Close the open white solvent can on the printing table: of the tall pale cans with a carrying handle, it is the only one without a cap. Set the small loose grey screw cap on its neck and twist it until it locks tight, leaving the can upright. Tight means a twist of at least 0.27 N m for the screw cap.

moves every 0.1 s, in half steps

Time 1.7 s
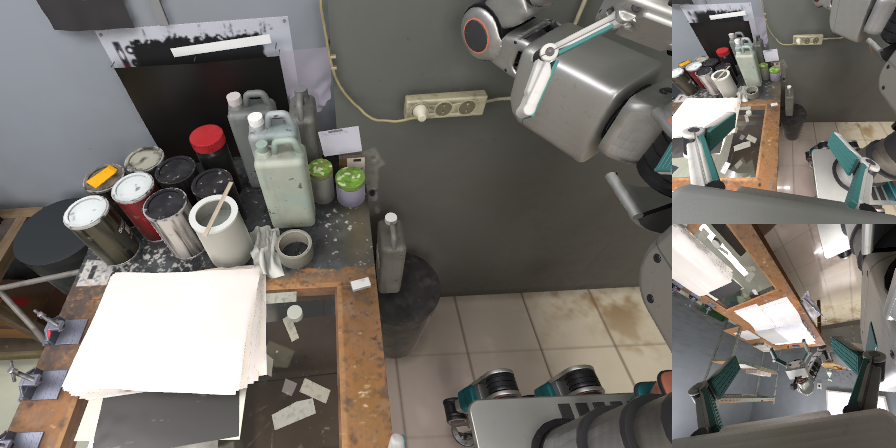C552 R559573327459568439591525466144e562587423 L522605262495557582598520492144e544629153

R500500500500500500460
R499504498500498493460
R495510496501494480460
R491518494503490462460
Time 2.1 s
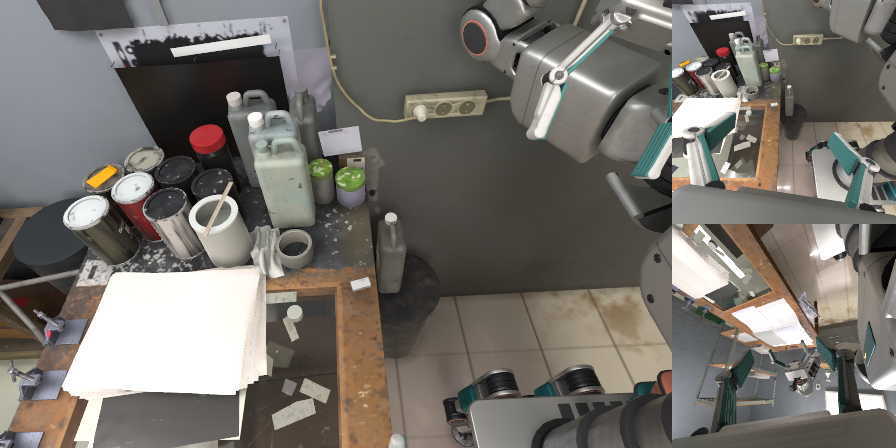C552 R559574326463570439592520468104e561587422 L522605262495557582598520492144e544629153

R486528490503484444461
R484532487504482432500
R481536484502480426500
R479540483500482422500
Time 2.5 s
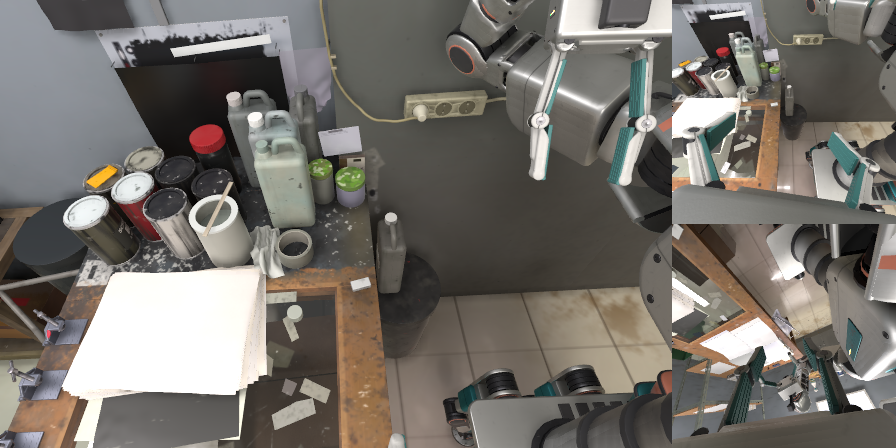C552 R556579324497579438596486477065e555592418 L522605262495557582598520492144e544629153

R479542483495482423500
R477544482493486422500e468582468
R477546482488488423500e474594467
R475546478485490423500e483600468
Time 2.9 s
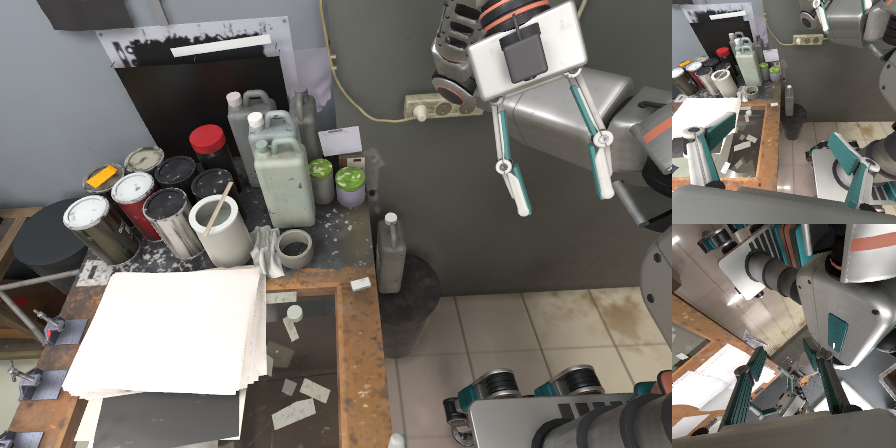C552 R553585322530571437586451486065e550604413 L522605262495557582598520492144e544629153

R473548475484494424500
R469548473481496423500
R464548469479500424500
R458550468478506425500
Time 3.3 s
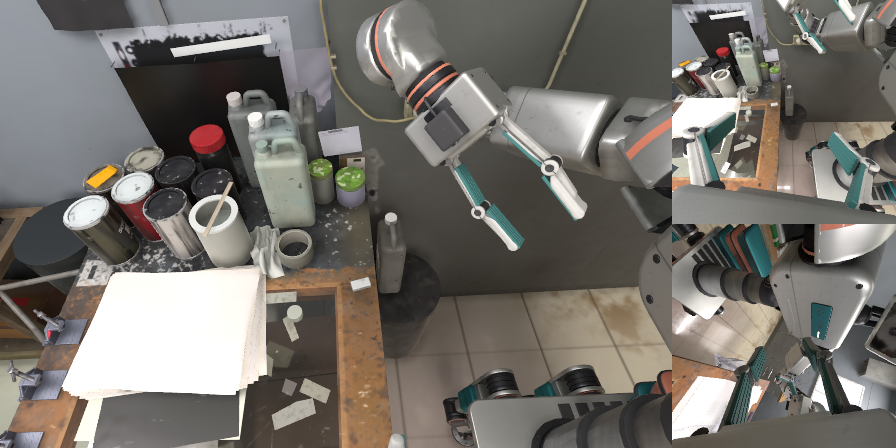C552 R548593317560542432554416496065e549621409 L522605262495557582598520492144e543629153

R451552468478510425500
R445556473479516427500
R440562476479522427500
R431566482481530430500
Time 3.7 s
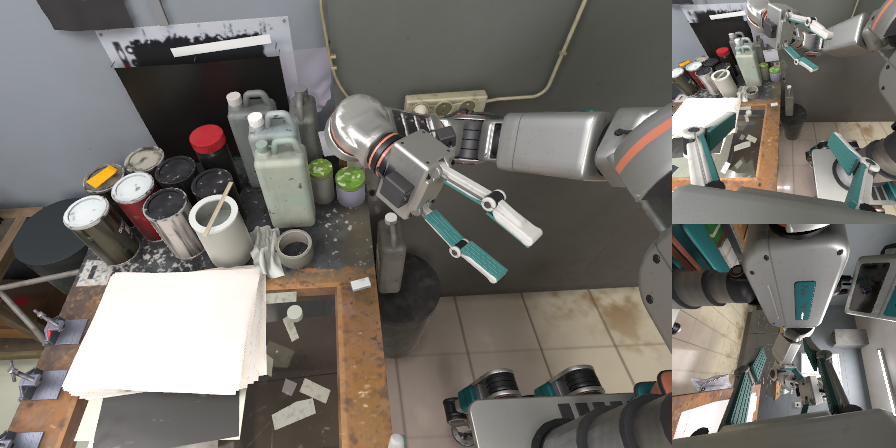C552 R539602313564508424516401504065e555637406 L522605262495557582598520492144e543629153

R428572487482538432500
R424574492484544435500
R421578494488550438500e600570504
R417582496491554441500
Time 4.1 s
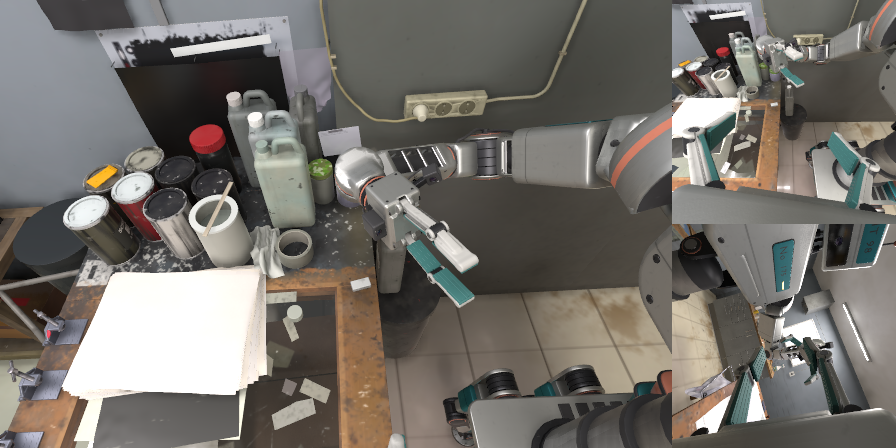C552 R527614311542482411483402512065e569650406 L522605262495557582598520492144e543629153

R414582499495556443500
R411584501497558446500
R410584504498560448500
R409584509499562450500
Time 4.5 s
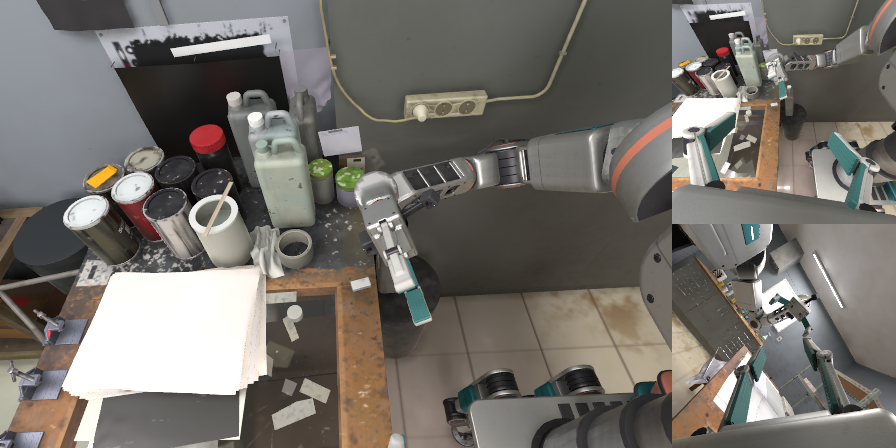C552 R513627311506473404460411523065e584658407 L522605262495557582598520492144e544629153

R410584514499564450500
R409584519499566452500
R408584522497566453500
R412582524495568455500
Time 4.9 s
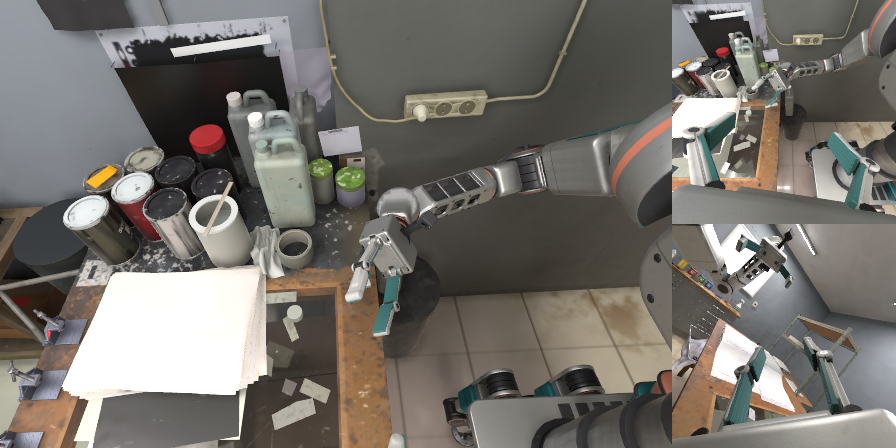C552 R501639313471475408450422537065e597662406 L522605262495557582598520492144e544629153

R414578528494568456500
R418572530489570456500
R422568535486570459500
R426564537484570460500
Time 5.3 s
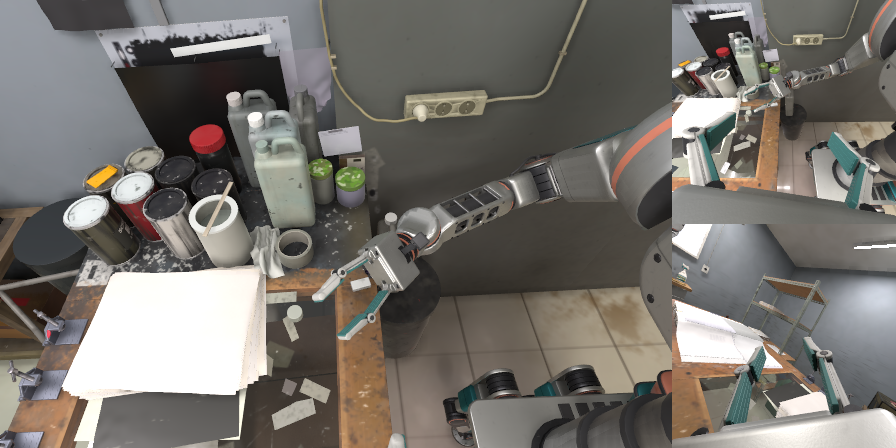C552 R486652318431483429451439562065e606666402 L522605262495557582598520492144e544629153

R431562541483568461500
R435560543480566458500
R441558545479564456500
R446558545479562452500
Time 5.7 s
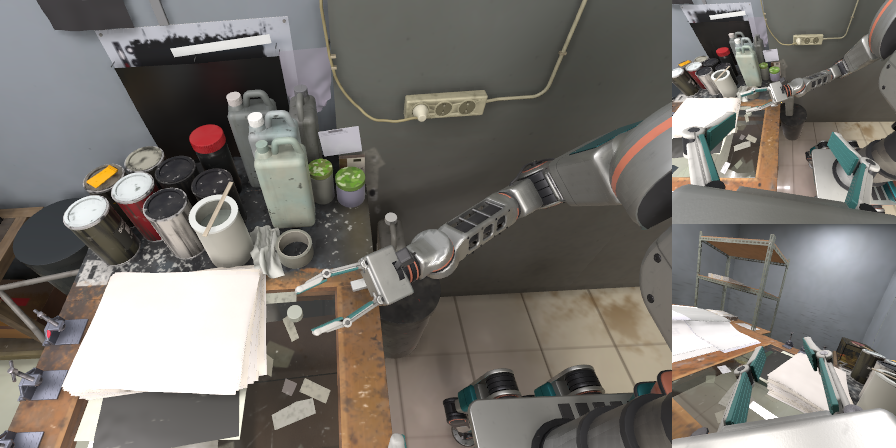C552 R476661324411493455463454581065e605668400 L522605262495557582598520492144e544629153

R452560543478558447500
R454564539479552442500
R459568536481548438500e430518458
R465570534482544435500e424518450
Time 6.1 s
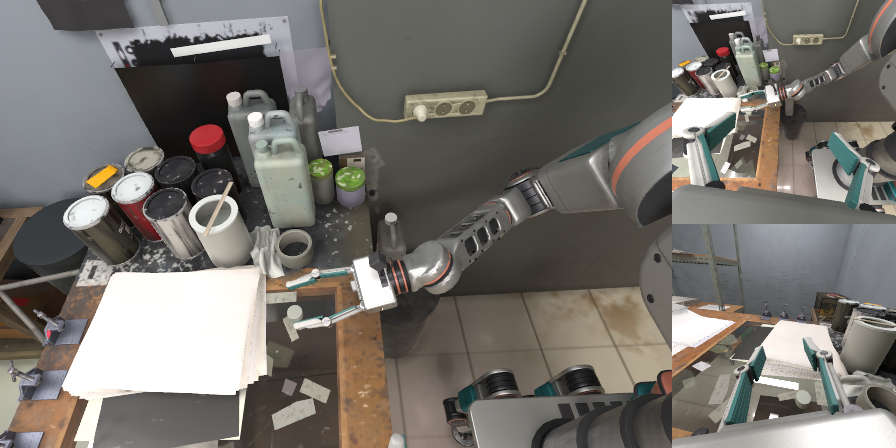C552 R468672332403521486481476595065e597670396 L522605262495557582598520492144e544629153

R472570534482540432500e423520441
R481568532483534429500
R488564532485528425500
R496556529486522427500
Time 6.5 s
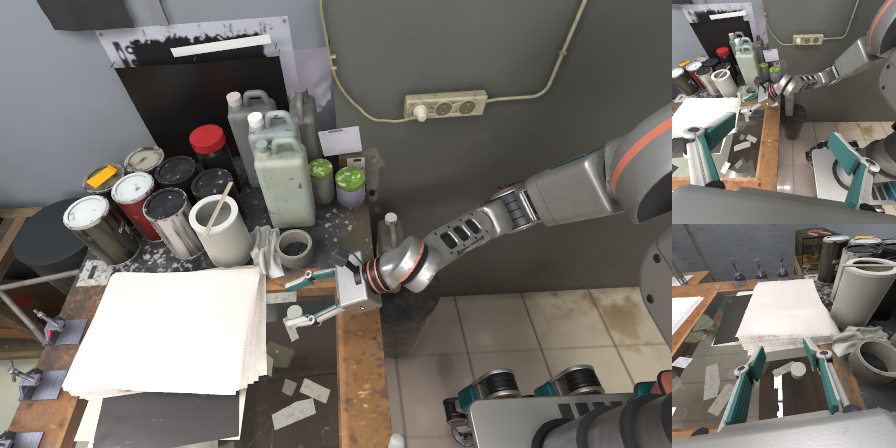C552 R464682338416555499493490599065e585673387 L522605262495557582598520492144e543629153

R501548526485516433500
R506536520487510443500
R509526516490506454500
R508514512493504468500
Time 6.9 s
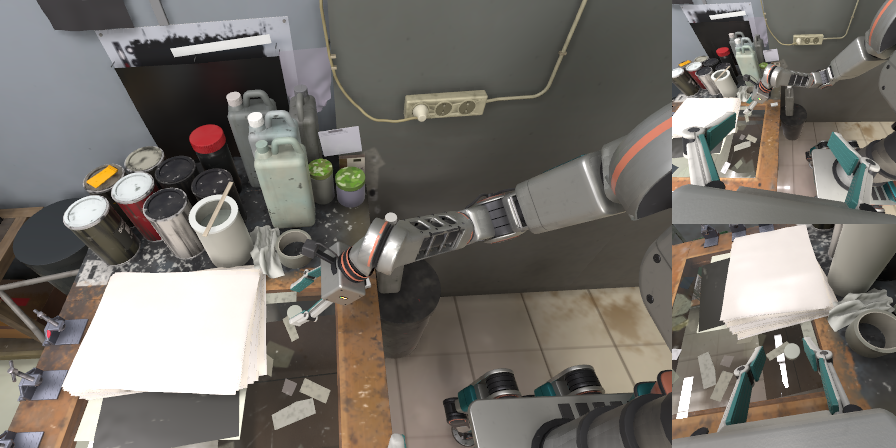C552 R465688341437577499497499600065e575672380 L522605262495557582598520492144e543629153

R505508507496502481500
hold
hold
hold
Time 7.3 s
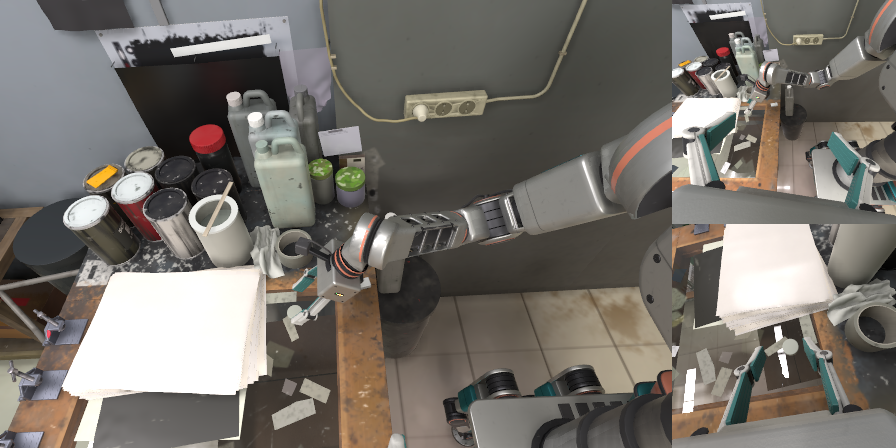C552 R466689341441581498497500600065e572671378 L522605262495557582598520492144e543629153

hold
R492522506
R484544511
R476570514500502500500
R472578512
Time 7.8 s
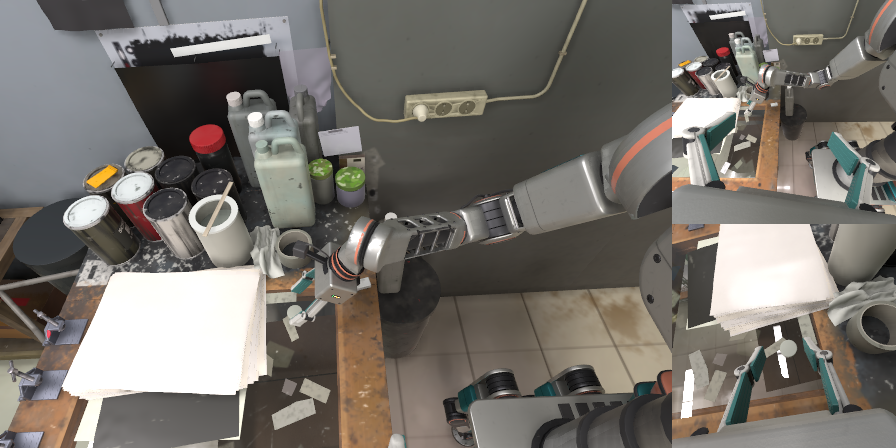C552 R464694343442581499497500600065e572671379 L522605262495557582598520492144e543629153

R477570509
R483552504
R491530501
hold
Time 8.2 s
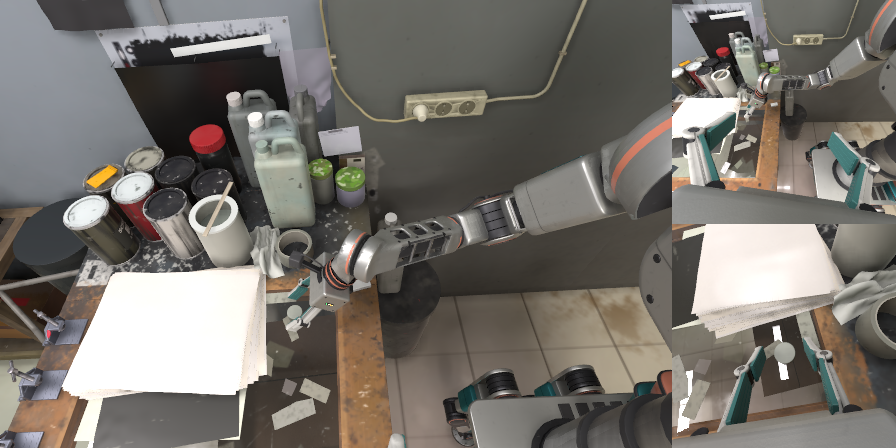C552 R460704344441581499498500600065e573672378 L522605262495557582598520492144e543629153

hold
R500502500
hold
hold
R500500500500500500460
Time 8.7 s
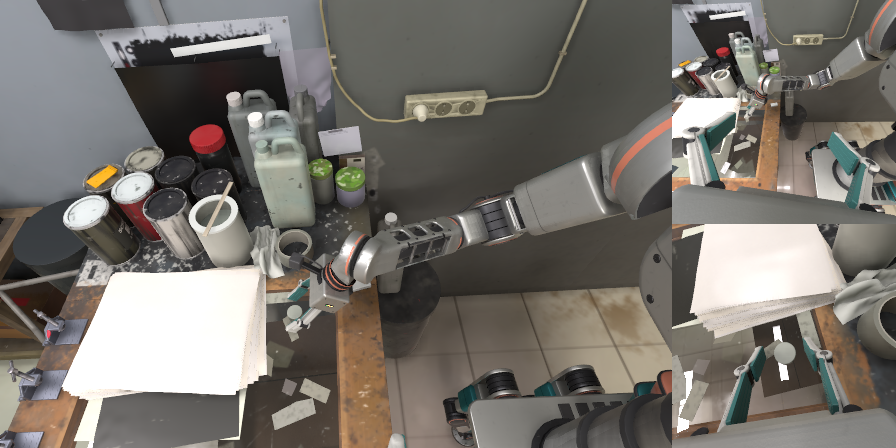C552 R460704343441581499498500600065e573672378 L522605262495557582598520492144e543629153

R500500500500500500460
R500500500500500500460
hold
hold
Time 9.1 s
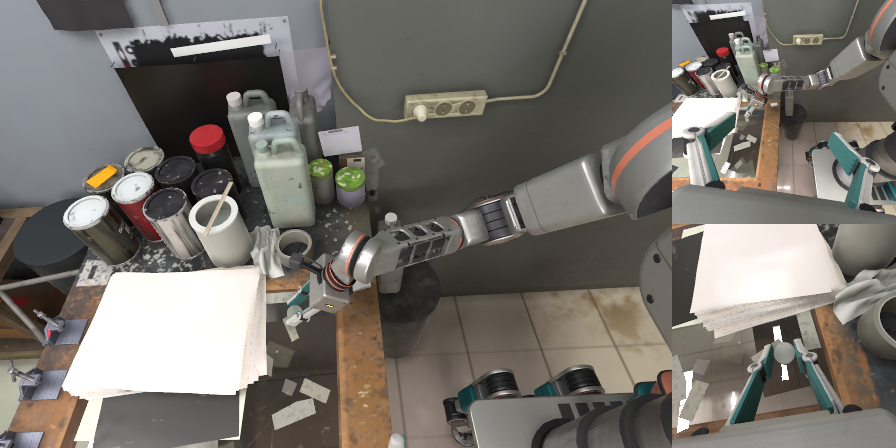C552 R460704343441581499498500600034e573672378 L522605262495557582598520492144e543629153

hold
R498488501
R499464503500498500500
R498430504500496500500
R498396508500494500500e468474517
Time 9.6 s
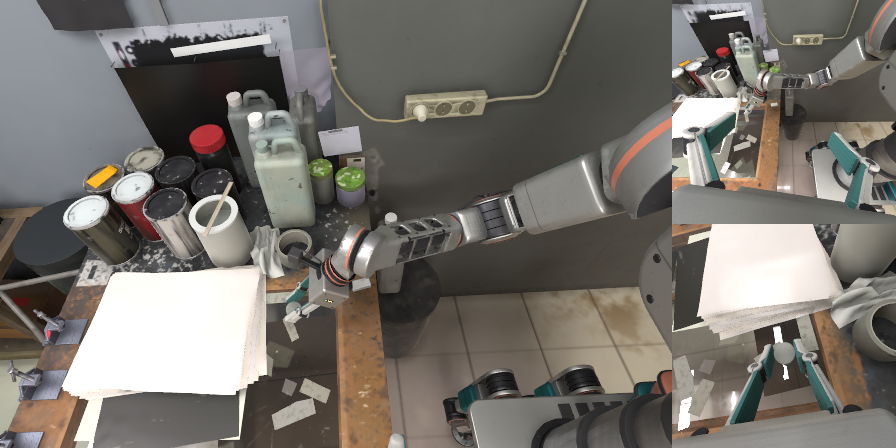C552 R460700344441581498497500600034e572671379 L522605262495557582598520492144e543629153

R496372515500492500500
R496360522499492498500
R494358531499490498500
R493358539499490498500
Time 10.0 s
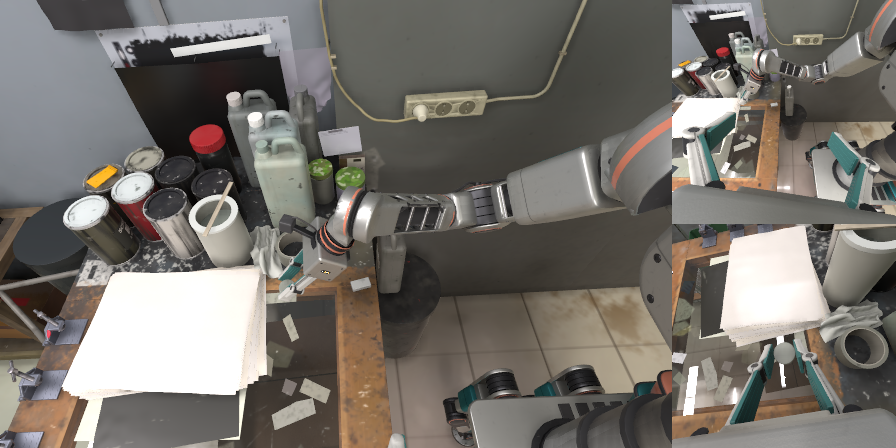C552 R460679347441581496493500600034e565666382 L522605262495557582598520492144e544629153

R490362548500490500500
R490364556500492500500
R488370567500492500500
R486376575500492500500e454430542
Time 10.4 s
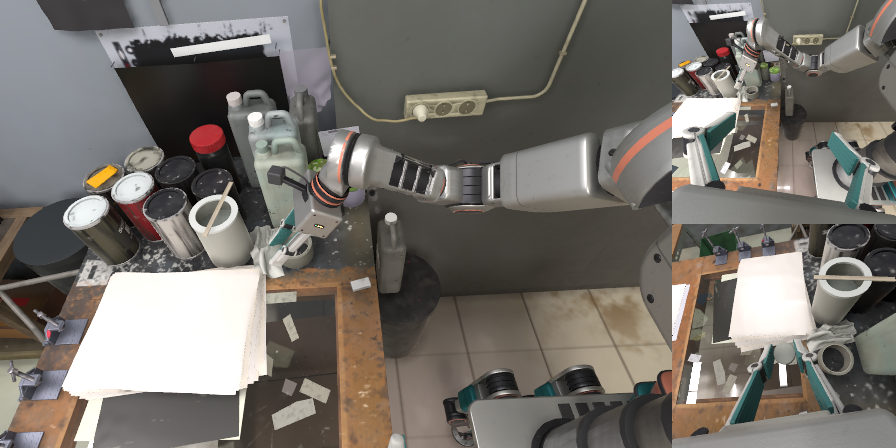C552 R458656356441581492488500599034e557656388 L522605262495557582598520492144e544629153

R484382586500490500500e460428544
R482390593500490500500e467426544
R481400603500492500500e475426544
R480410611500492500500e481430542
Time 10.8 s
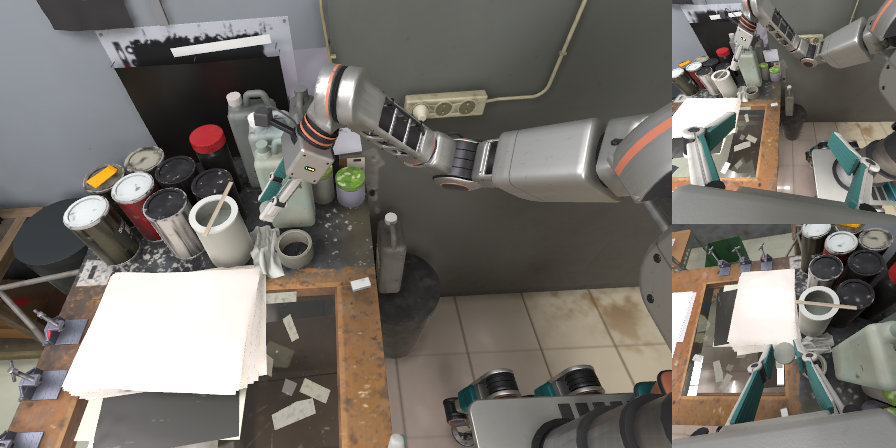C552 R455639371442581489482501598034e551645395 L522605262495557582598520492144e544629153

R478422620500492500500e483436539
R477436628500492500500e487440534
R476450634501492502500e488446528
R475464639501492502500e490450524
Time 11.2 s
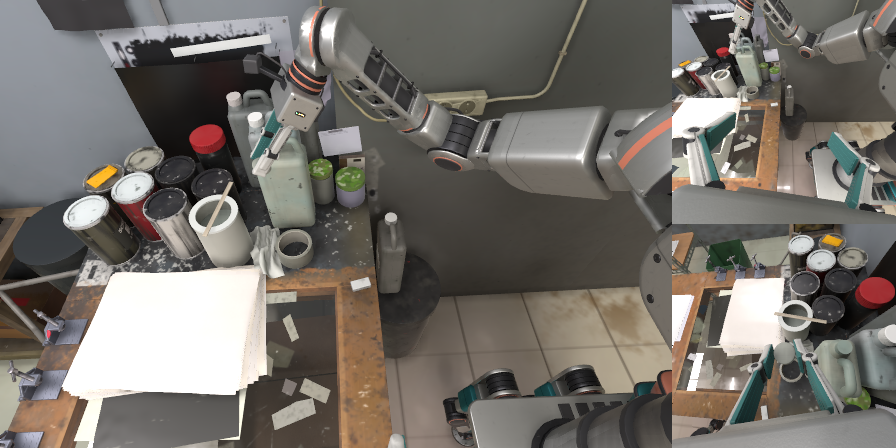C552 R451629391443581486478501597034e549635401 L522605262495557582598520492144e544629153

R476480634501494502500e491458518
R478494622501494502500e490462514
R481504603501496502500e492470510
R485510583501496502500
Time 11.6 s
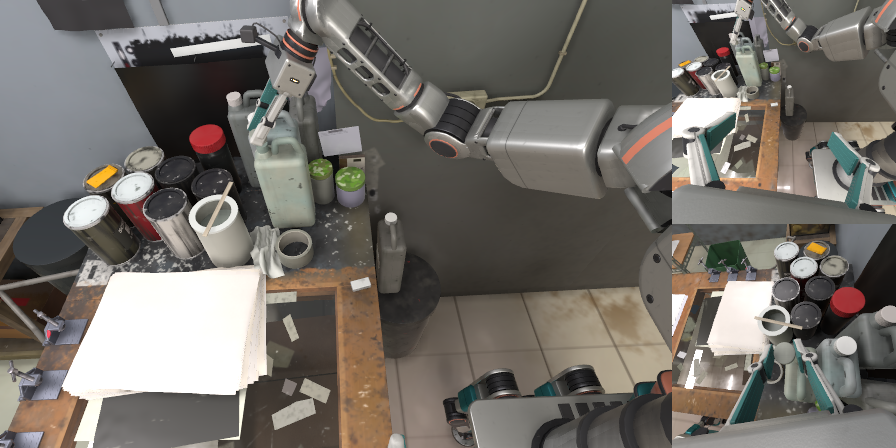C552 R447627410444581484474501596034e547628403 L522605262495557582598520492144e544629153

R489512558
R492514535
R496512515
hold
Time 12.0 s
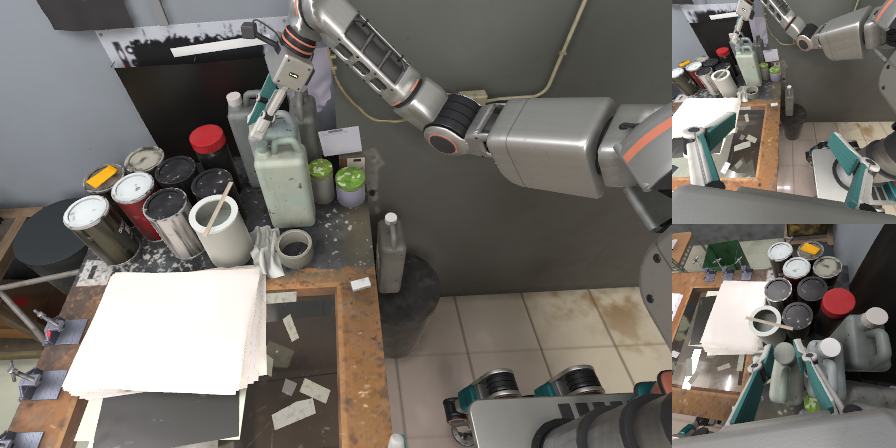C552 R446629416443581483473501596034e547626404 L522605262495557582598520492144e544629153

R500506500
hold
hold
hold
hold
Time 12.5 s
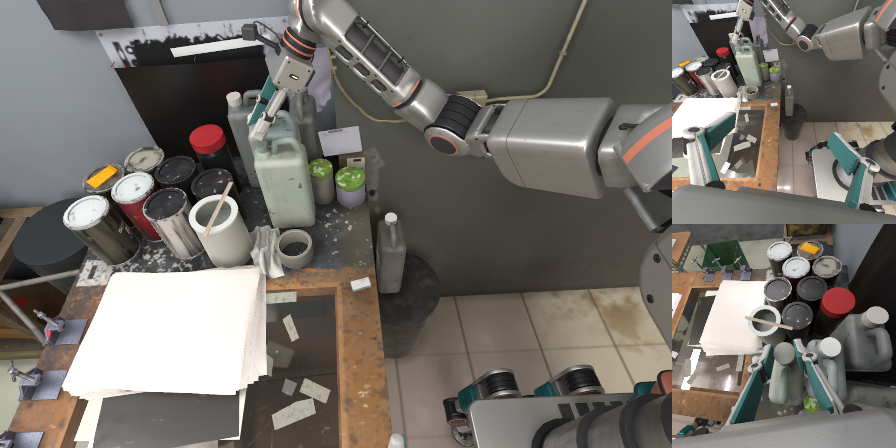C552 R446630416443581484473500596034e547627404 L522605262495557582598520492144e544629153

R497516499
R493532497500498500500
R493538497
R494532499
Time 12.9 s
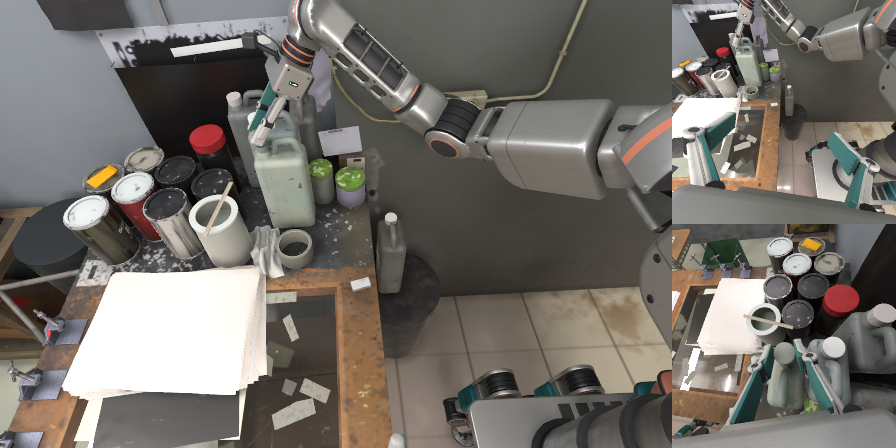C552 R445634415444581483472501596034e548628403 L522605262495557582598520492144e544629153

R497518499
hold
hold
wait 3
R500502500503500501500
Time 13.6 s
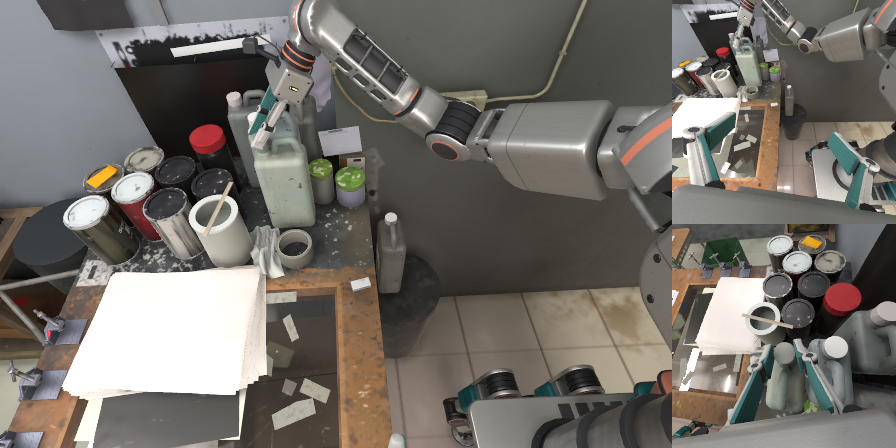C552 R445636415443581483472500596034e548630403 L522605262495557582598520492144e544629153

R500506500
R500510500
R500514500
R500500500
